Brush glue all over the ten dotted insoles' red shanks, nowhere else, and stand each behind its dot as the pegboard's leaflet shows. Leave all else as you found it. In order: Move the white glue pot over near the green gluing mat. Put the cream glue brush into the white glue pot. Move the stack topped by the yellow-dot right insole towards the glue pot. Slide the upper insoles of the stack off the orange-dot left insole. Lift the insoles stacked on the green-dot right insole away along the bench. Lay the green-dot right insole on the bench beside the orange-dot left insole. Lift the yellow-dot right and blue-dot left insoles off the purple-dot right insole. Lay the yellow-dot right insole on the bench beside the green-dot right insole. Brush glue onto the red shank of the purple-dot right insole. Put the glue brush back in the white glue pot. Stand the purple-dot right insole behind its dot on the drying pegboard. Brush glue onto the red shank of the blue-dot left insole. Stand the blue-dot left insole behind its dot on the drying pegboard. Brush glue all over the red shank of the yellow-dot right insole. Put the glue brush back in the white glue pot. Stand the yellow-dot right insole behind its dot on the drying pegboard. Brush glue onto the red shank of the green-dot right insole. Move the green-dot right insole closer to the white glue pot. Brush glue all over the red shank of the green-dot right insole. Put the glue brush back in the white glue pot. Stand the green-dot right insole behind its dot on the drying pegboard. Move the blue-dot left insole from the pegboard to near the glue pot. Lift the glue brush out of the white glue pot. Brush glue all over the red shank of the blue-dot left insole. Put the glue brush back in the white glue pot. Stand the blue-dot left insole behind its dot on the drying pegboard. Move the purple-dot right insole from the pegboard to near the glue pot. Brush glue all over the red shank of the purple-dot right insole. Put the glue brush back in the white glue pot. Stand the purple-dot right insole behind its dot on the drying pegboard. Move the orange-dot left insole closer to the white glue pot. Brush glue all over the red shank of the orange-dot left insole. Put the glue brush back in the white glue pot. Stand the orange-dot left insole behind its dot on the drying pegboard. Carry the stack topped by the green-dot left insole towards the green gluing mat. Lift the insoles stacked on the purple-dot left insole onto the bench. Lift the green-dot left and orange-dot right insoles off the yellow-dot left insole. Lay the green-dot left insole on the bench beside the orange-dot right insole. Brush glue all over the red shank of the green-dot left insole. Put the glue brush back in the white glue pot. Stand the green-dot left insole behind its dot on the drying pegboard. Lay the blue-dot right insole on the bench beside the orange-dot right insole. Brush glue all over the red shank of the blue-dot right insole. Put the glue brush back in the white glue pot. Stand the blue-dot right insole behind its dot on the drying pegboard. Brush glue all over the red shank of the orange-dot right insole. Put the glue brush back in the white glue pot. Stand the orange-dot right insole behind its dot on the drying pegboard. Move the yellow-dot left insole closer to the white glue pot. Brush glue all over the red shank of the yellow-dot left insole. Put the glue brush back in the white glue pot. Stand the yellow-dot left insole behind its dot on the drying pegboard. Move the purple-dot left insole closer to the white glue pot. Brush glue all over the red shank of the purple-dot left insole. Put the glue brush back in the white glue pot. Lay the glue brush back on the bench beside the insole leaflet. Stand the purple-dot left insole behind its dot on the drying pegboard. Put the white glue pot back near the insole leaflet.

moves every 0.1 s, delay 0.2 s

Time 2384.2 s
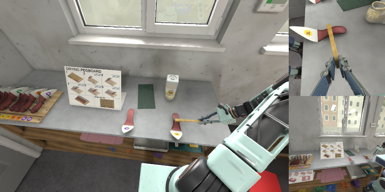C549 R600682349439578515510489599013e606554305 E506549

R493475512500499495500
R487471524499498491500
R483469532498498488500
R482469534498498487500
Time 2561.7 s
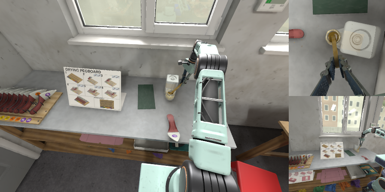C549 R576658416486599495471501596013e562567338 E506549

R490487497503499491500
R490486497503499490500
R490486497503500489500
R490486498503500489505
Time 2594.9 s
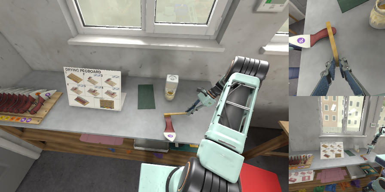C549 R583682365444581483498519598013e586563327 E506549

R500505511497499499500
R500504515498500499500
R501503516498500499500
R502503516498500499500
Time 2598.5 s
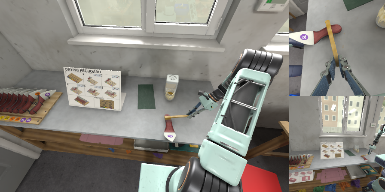C549 R583682360447583483496518598013e585558324 E506549

R500504517498500499500
R501503516498500499500
R502503515
R503504514501500499500
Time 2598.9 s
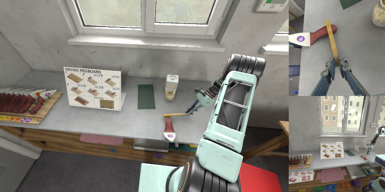C549 R583683366448583480497521598013e583563329 E506549

R501499503503500499500
R499492487503500500500
R498490475
R498494471501500500500
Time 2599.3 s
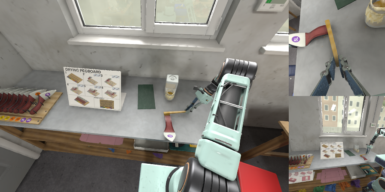C549 R583685371449584480497521598013e582567330 E506549

R498499481
R499503497
R500505509498499500500
R500504515497499499500
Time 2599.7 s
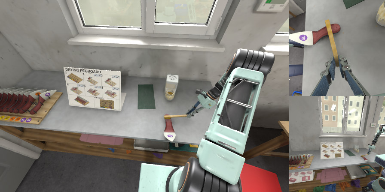C549 R583682362450585483498518598013e583557326 E506549

R501503516497500499500
R501503516498500499500
R502504516
R502504515502500499500
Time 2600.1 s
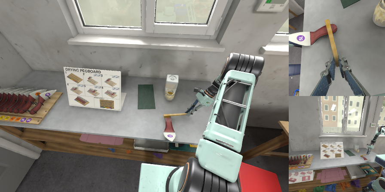C549 R583683367450584479497522597013e582563329 E506549

R501499503
R500491487503501500500
R498489475503501500500
R497493470502500500500
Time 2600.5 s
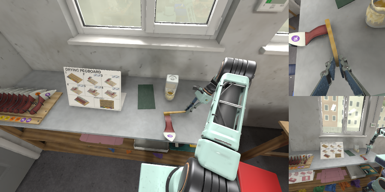C549 R583685371451585479496522598013e581566331 E506549

R498500481
R500504498499499500500
R500504510497499499500
R500504515497500499500
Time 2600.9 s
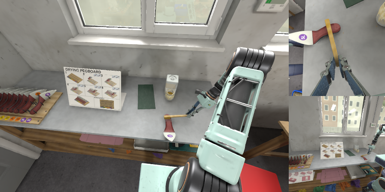C549 R583682362451586483498518598013e582556326 E506549

R501504516498500499500
R501504516498500499500
R501503515
R502502512501500499500
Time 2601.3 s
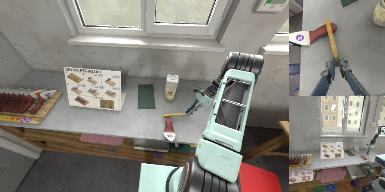C549 R583683366452585480497521598013e581562329 E506549

R502501508
R501501503502500500500
hold
R500500500
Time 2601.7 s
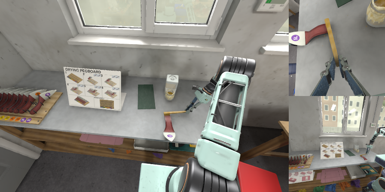C549 R584684372453586479497522597013e580566331 E506549

hold
hold
hold
hold
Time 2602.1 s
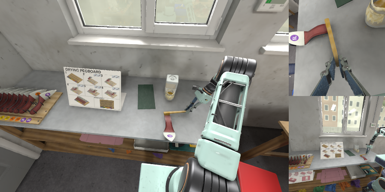C549 R583685372453586480497521598013e581566331 E506549

R506499495500500501500
R510498492500501502500
R500499494
R486501498
